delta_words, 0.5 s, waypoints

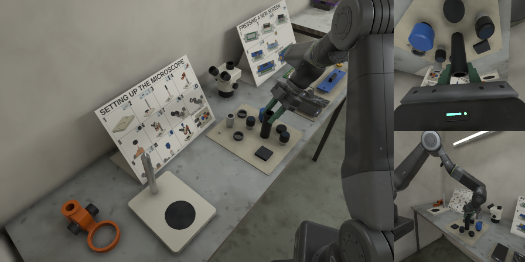R 246 673 722, -54 82 -18, 31 -1 -95, 37. Base. Camera 1564, -2 72 70, 100 3 0

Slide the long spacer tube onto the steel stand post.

R left 55 up 60 near 34 ccw 6 close 36 B500500500
